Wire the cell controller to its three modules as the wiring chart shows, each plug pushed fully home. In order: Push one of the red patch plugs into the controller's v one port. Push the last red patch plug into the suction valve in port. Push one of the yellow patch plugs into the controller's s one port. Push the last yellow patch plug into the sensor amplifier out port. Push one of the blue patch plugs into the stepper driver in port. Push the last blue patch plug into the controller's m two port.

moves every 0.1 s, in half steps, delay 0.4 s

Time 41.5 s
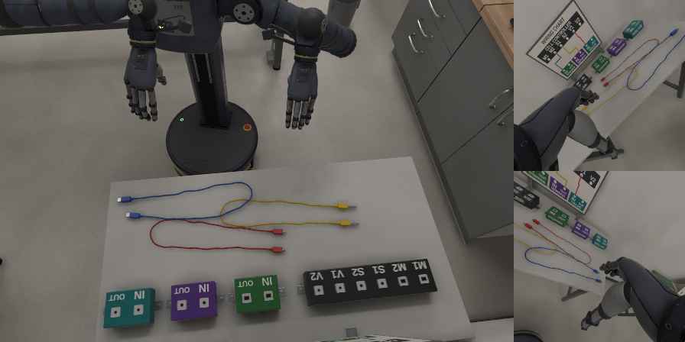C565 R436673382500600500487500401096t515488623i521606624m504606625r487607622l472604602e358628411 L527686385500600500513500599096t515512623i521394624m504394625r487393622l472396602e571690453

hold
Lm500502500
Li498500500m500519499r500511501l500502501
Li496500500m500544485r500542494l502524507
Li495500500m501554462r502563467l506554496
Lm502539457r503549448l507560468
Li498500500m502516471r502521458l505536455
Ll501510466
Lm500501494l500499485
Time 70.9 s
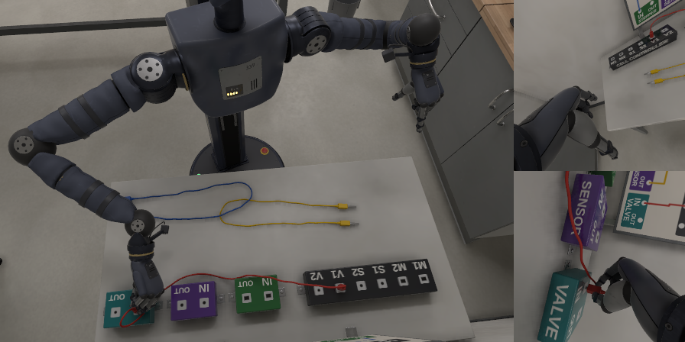C565 R424729257448554434578498437001t514536623i516560626m506545564r490543557l478542551e367671342 L608686381500600500461500592072t515512623i515394624m506456574r490460566l479461560e611690462

hold
Rt508533482
hold
hold
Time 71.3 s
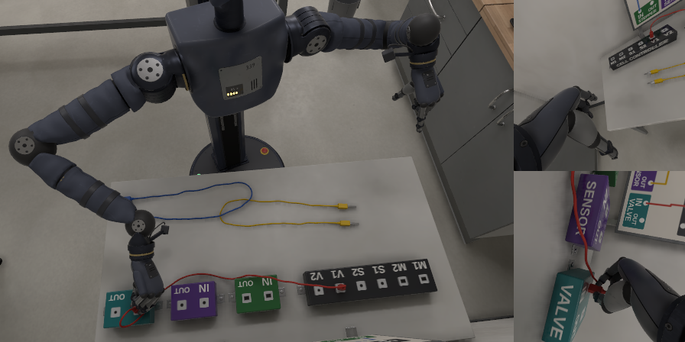C565 R424730257448554434578497437001t512537622i515561626m506545563r490543556l478542551e367671342 L608686381500600500461500592072t515512623i515394624m506456574r490460566l479461560e611690462

R494514501
R498504499
R501498498
R501494498
R500494500
hold
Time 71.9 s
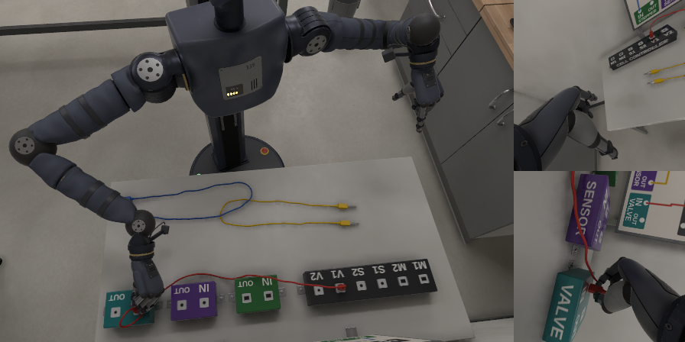C565 R424730257448555434577498437001t512537622i516561626m506545563r490543556l478542551e367671342 L608686381500600500461500592072t515512623i515394624m506456574r490460566l479461560e611690462

R503496500t505530485i507463480 L500500503
Rt505534482i508460477
Rt504526488i506469485
R500498500t501510497i501489497 L500500500
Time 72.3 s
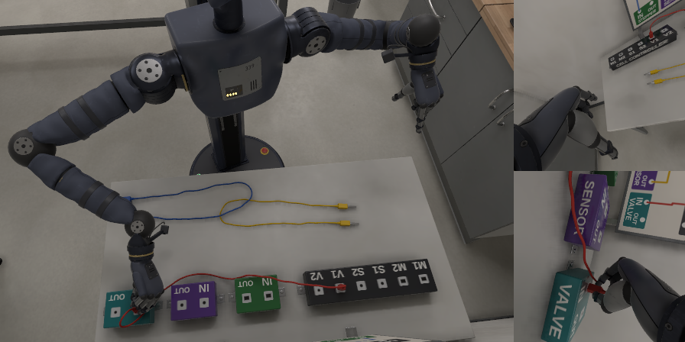C565 R424730257448555435577499437001t514537623i516561626m506545563r490543556l478542551e367671342 L608686380500600500461500592072t515512623i515394624m506456574r490460566l479461560e611690462

R500500500t501500500i500501500
Rt500499500i500503500
Rt500498500i500503500
R500502500t500497500i500504500
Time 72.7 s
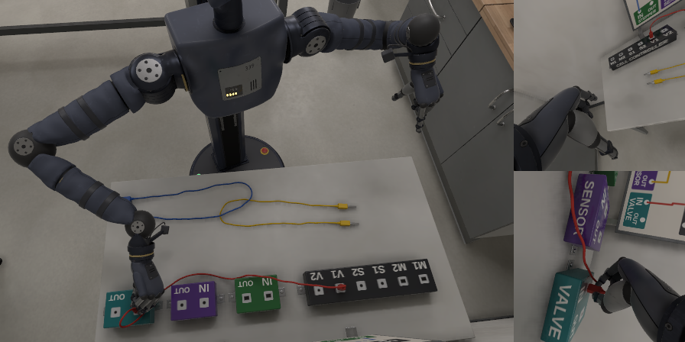C565 R424730257448555435577499437003t513535623i515561626m506545563r490543556l478542551e367671342 L608686380500600500461500592072t515512623i515394624m506456574r490460566l479461560e611690462

Rt501493500i500504500m500499505r500498503l501498502
Rm500499504r500499503l501498505
Rt501496501m500499507r500498506l500499504
Rm500500504r500499503l500499503
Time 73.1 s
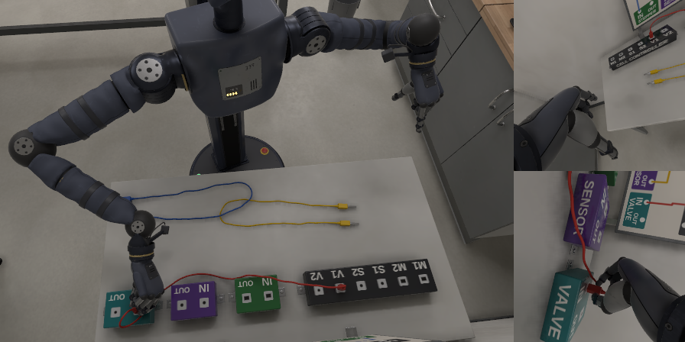C565 R424730257448555435577499437007t514533623i516565626m506545563r490543556l478542551e367671342 L608686380500600500461500592072t515512623i515394624m506456574r490460566l479461560e611690462

R507492510m500501504l500500502
R521476529m500500502r500500502
R532456547502502494500m500500502l500500502
R537440564505506486500m500500502r500500502
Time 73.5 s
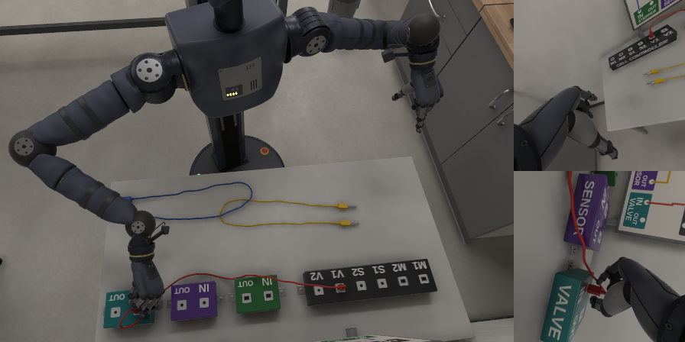C565 R424730257448555435577499437014t515527624i516568626m506543570r490541562l478539556e367671342 L608686380500600500461500592072t515512623i515394624m506456574r490460566l479461560e611690462

R541432572510510480500m500500502r500500502l500500502
R546432571514512473500m500500502r500500502 L500500500
R558446565515514471500l501500501e512486481 Le500498500
R577466557516514469500r500499501e534490453
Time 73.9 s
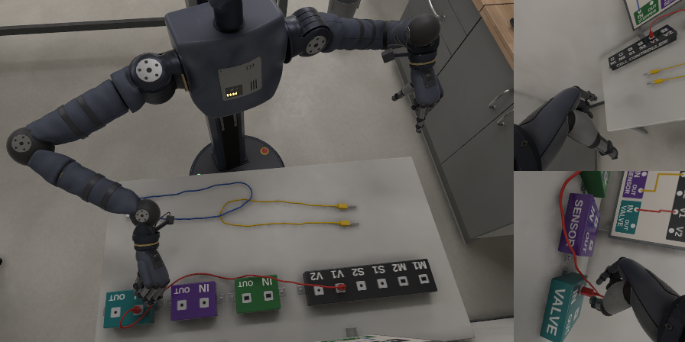C565 R430721266449559437576496435014t515527624i516568626m506544572r490541564l478539558e366669344 L608686380500600500461500592072t515512623i515394624m506456574r490460566l479461560e611690462

R593482546514514468500
R599494538514514468500
R601502532515514471500
R601506530515514471500
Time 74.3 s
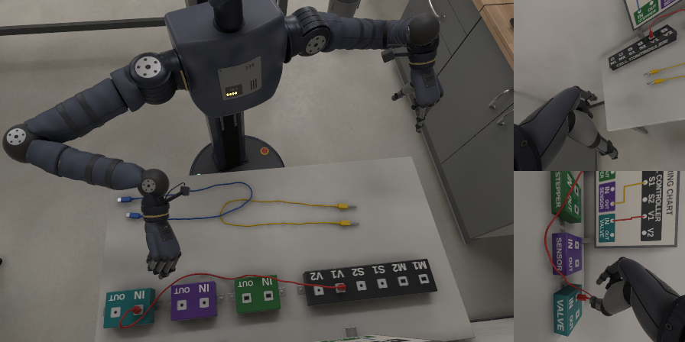C565 R446710283460577450567487427014t515527624i516568626m506543574r490540566l479539560e368667340 L608686380500600500461500592072t515512623i515394624m506456574r490460566l479461560e611690462

R601506530514514468500e585516439
R602508531514514468500e583512445
R601508530513514470500
R600508531513512470500
